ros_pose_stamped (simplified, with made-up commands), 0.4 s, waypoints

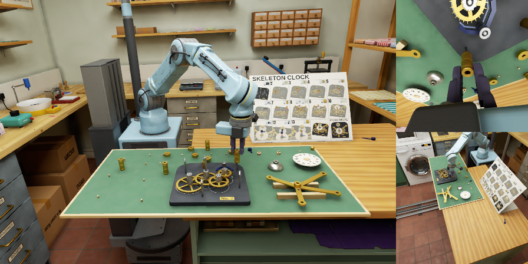R 453 -507 101, 0 1 -100, -92 39 0, 17. Base. Camera 366 -1273 482, -6 92 -38, 100 4 -5
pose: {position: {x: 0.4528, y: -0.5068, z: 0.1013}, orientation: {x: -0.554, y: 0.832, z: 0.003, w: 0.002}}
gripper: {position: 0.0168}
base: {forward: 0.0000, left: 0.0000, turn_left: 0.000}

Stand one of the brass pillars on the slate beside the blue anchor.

pose: {position: {x: 0.4529, y: -0.5067, z: 0.0909}, orientation: {x: -0.549, y: 0.836, z: 0.004, w: 0.000}}
gripper: {position: 0.0000}
base: {forward: 0.0000, left: -0.0006, turn_left: 0.000}
